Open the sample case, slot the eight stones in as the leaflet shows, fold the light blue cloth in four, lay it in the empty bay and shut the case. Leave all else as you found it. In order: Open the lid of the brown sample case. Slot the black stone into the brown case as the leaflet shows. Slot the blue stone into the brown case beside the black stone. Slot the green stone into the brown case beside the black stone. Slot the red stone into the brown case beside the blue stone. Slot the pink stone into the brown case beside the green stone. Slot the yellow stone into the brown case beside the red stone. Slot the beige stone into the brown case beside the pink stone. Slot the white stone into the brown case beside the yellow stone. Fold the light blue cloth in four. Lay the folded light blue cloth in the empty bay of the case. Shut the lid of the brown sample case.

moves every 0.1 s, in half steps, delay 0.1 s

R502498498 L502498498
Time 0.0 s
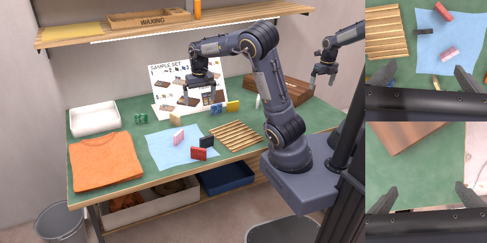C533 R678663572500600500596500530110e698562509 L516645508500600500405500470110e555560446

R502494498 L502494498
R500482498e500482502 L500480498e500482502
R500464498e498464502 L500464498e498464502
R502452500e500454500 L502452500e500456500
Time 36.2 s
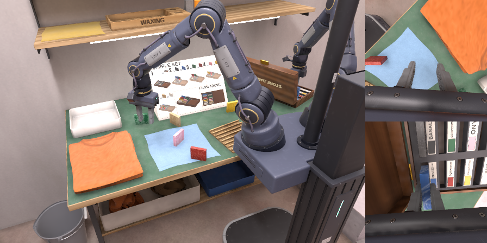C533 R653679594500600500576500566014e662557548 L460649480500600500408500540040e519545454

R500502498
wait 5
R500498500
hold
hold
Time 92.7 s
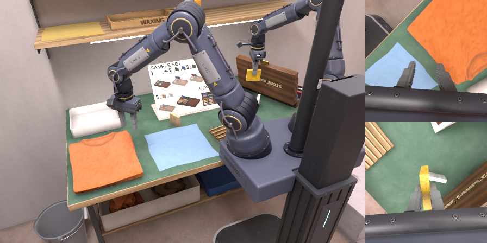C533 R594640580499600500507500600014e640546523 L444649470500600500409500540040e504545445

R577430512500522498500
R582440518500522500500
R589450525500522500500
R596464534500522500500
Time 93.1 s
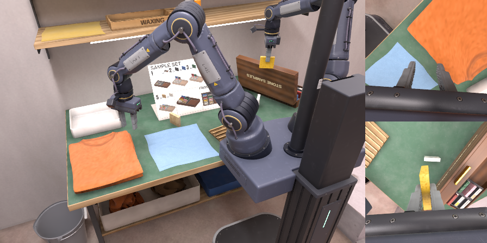C533 R611625583499600500524500597014e648543517 L444649470500600500409500540040e504545445

R595480538500522500500
R595500540500522500500
R591516539500522500500
R585536537500522498500
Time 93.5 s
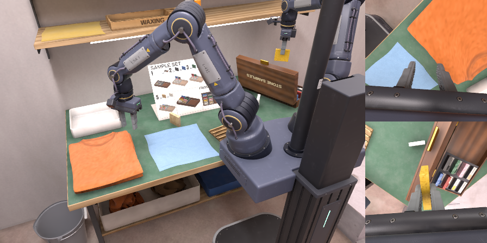C533 R632623591499600500540500592014e652545519 L444649470500600500409500540040e504545445

R578550536500522500500
R574564535502522500500
R570570532502522500500e499526543
R563574529500522500500
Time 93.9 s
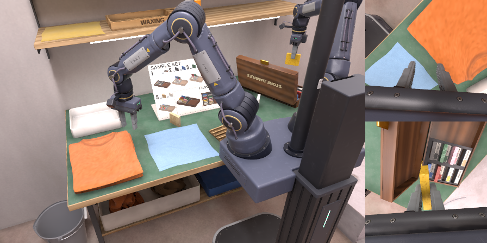C533 R648635599500600500555500583014e653550528 L445649470500600500409500540040e504545445

R559578527500522500500
R557582526502524500500
R554586522502522500500
R545586519502518500500
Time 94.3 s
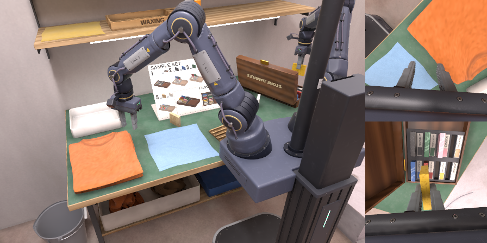C533 R661654606499600500569501572014e655559538 L445649470500600500409500540040e504545445

R537586517500516500500
R524578510500510500500
R513566504
R506552499
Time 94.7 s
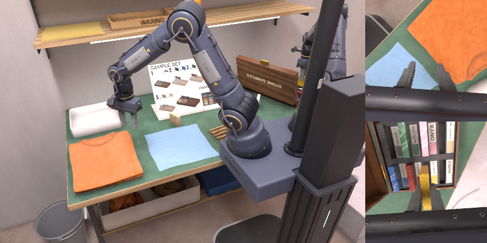C533 R668672609499600500576501565014e657569547 L445649470500600500409500540040e504545445

R502536498
R500518498
hold
hold
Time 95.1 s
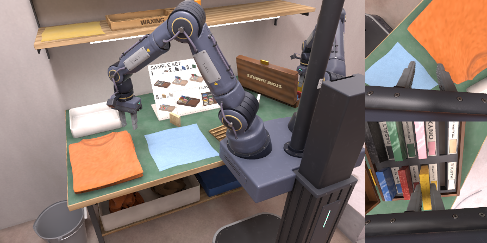C533 R669679609500600500576500566014e657572549 L445649470500600500409500540040e504545445

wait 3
R500496498
hold
hold
R500498498
hold
R500500498
R502506498
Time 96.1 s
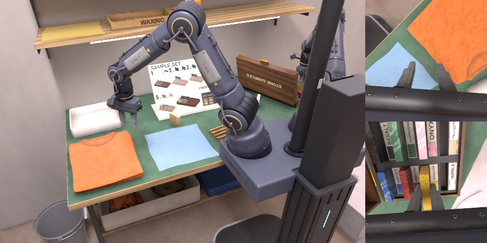C533 R668679609500600500575500566014e657572549 L445649470500600500409500540040e504545445

R502512498
R502514498
R502512498
R500516498
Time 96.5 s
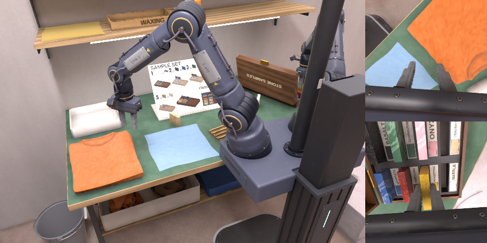C533 R669682609500600500575500566014e657574550 L445649470500600500409500540040e504545445

R500522498
R502524498
R502520498
R500510498
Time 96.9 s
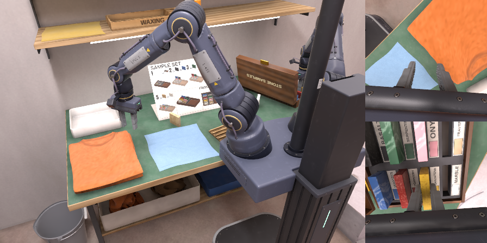C533 R669687609500600500575500566014e657577552 L445649470500600500409500540040e504545445

hold
hold
R500500498500500500522
hold
hold
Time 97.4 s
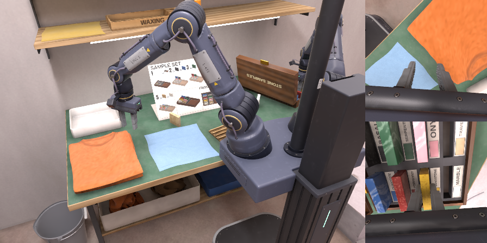C533 R669688609500600500575500566014e657577552 L445649470500600500409500540040e504545445

hold
hold
hold
R502486498
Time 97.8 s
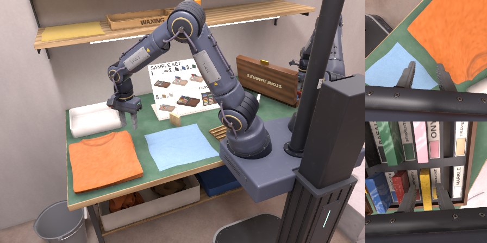C533 R668688609500600500575500566036e657577552 L445649470500600500409500540040e504545445

R502462498
R495438497
R485422494
R470412492502498500500
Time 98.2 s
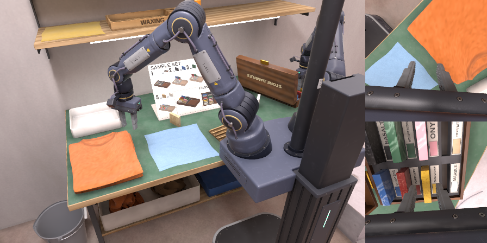C533 R668679608500600500576500566036e656570547 L445649470500600500409500540040e504545445

R458406488502498502500
R447408486
R441410485502500502500
R436414481
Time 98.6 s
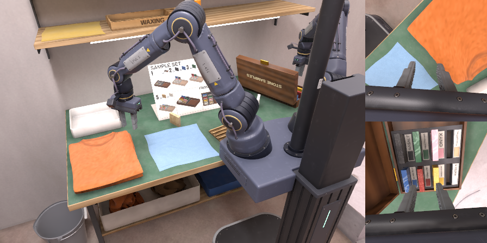C533 R657659606499600502575500566036e653558537 L445649470500600500409500540040e504545445

R432414478501498504500
R426420479501498504500
R422428478502500502500
R419436474502500502500
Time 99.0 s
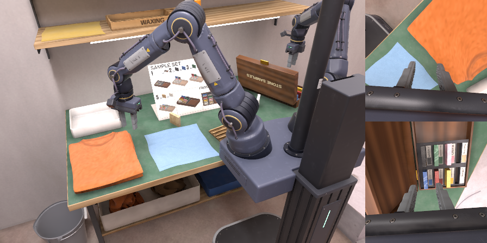C533 R641641602497600504574500567036e649549528 L445649470500600500409500540040e504545445

R415444471
R408454470501498504500
R404464468503498504500e472486478
R399474465
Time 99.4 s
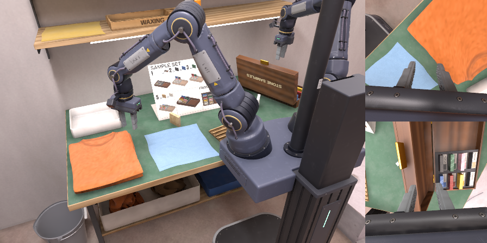C533 R622629597495600505574500567036e644545522 L444649470500600500409500540040e504545445

R399486463502500502500
R401498465503498504500
R401506463
R401514461
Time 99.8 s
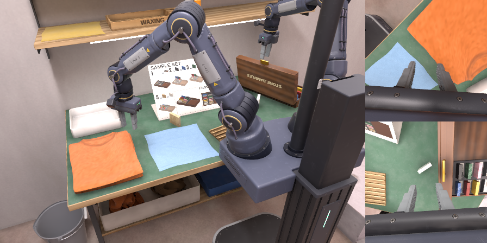C533 R599627589494600507573500568036e637544520 L444649470500600500409500540040e504545445

R401522461503500504500
R405528464
R405534462503498504500
R405538462
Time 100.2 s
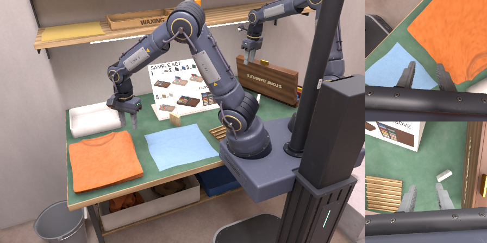C533 R577633581493599508573500568036e626546521 L444649470500600500409500540040e504545445

R409536461503498504500
R407538462
R409538463503500504500
R407538464
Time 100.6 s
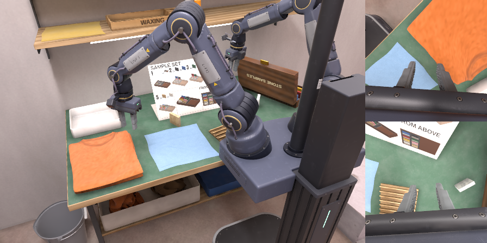C533 R555641573491599510572500569036e612550521 L444649470500600500409500540040e504545445

R409538463503498504500
R407540462
R407540462503498504500
R409538463
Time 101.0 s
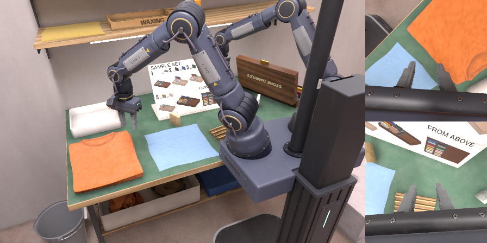C533 R534650566489599511572500569036e597558520 L444649470500600500409500540040e504545445

R411538463503500504500
R409540461503500504500
R409542463503498504500
R409544463503498504500
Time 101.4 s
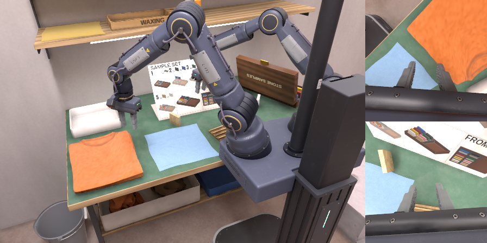C533 R513660558488598513572500570036e581569517 L444649470500600500409500540040e504545445

R412544465503498504500
R414546465503500504500
R420548468503500504500
R437544475
